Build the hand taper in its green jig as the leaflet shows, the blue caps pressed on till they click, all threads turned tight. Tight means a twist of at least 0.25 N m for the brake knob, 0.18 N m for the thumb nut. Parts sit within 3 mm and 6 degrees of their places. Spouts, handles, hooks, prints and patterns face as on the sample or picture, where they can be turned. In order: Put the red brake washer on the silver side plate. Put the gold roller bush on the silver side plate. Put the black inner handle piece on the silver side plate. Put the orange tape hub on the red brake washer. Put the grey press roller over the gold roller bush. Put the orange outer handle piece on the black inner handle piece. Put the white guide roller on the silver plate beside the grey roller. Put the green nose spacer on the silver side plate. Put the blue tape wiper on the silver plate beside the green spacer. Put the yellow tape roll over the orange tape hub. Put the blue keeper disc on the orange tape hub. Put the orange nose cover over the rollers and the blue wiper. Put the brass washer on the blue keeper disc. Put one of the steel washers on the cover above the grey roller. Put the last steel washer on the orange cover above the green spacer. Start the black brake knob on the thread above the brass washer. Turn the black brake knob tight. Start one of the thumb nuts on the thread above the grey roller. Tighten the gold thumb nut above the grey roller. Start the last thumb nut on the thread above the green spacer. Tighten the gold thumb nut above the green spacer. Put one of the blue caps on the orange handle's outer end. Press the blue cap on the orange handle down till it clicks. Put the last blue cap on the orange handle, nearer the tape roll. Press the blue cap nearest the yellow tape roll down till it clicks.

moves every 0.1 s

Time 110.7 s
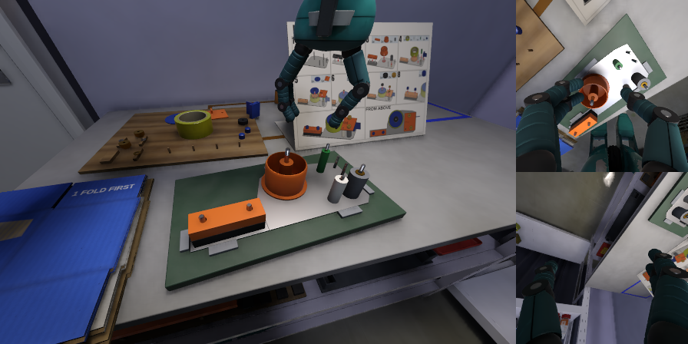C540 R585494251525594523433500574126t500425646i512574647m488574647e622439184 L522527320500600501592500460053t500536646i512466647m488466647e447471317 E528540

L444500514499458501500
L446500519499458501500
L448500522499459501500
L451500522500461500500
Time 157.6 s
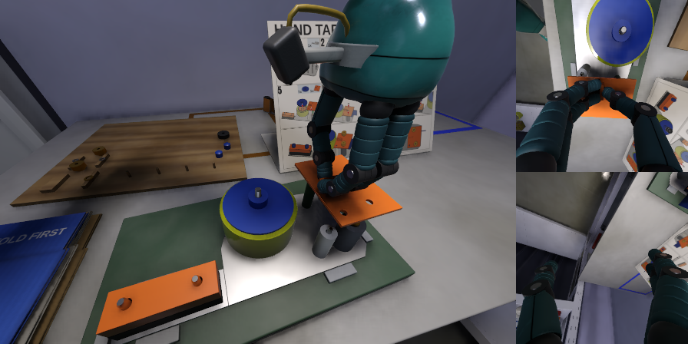C540 R581496251525594523433500574126t500425646i512574647m488574647e619441185 L520535288500600500471500596000t500509645i512491646m488492647e451481316 E528540

hold
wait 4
L500499500
hold
hold
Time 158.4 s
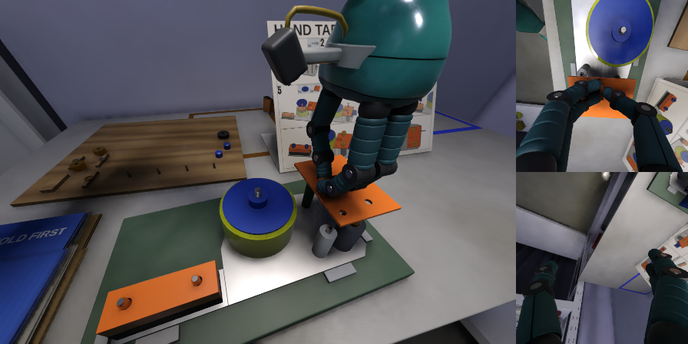C540 R581496251525594523433500574126t500425646i512574647m488574647e619441185 L520534289500600500471500596000t500509645i512491646m488492647e450481316 E528540

L500502500
L499504500499500499500
L498505500
L497504500499501498500
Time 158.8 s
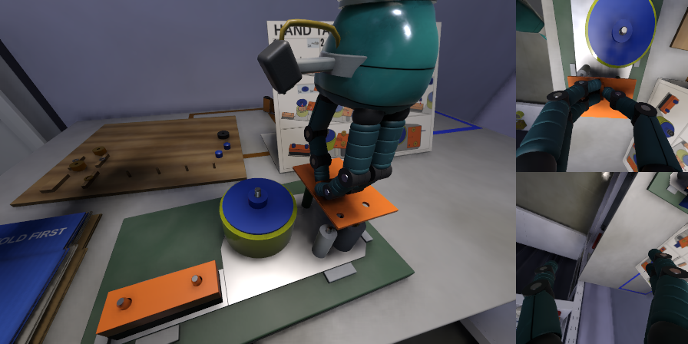C540 R581496251525594523433500574126t500425646i512574647m488574647e619441185 L520536289501600499471502596000t500509645i512491646m488492647e449482316 E528540

L497505500499501498500
L498504500
L499502500
hold
hold
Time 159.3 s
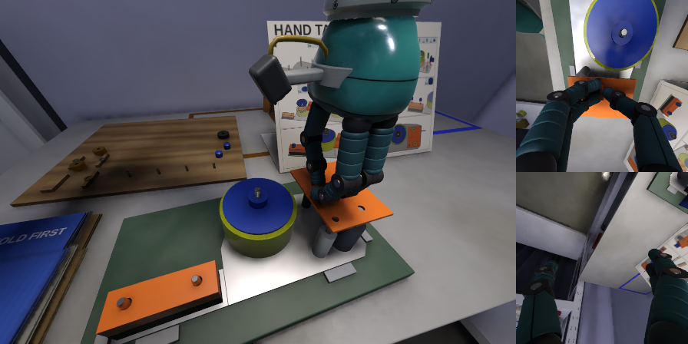C540 R581496251525594523433500574126t500425646i512574647m488574647e619441185 L519537289503600498472503596000t500509645i512491646m488492647e447483316 E528540

L499501500
L499501500499500500500
L500503500
L500504500
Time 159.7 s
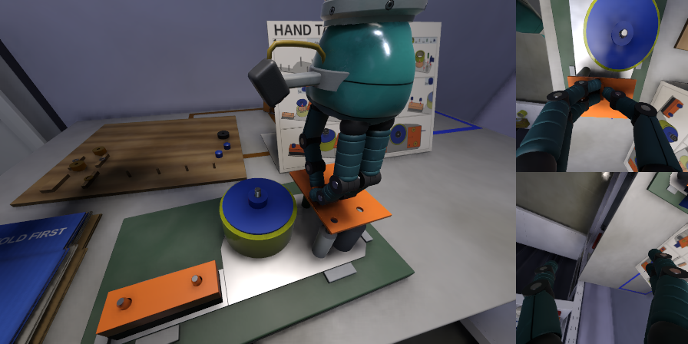C540 R581496251525594523433500574126t500425646i512574647m488574647e619441185 L519538289503600497472504596000t500509645i512491646m488492647e447483316 E528540

L500507500
L500508500
L500508500
L500506500
